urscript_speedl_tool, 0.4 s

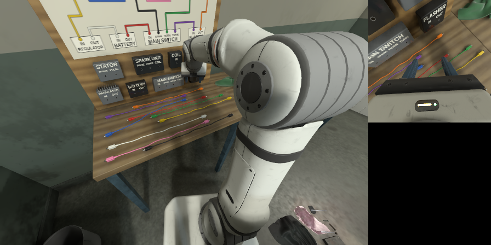R 49 299 629, 6 80 60, 100 -1 -9, 61. Base. Camera 1255, 0 70 71, 100 0 0

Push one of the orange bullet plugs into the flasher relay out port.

speedl(in_tool([0.034, 0.018, 0.135, -0.44, 0.17, 0.53]), a=5)
rq_move(183)
set_base([0.000, 0.000, 0.000])
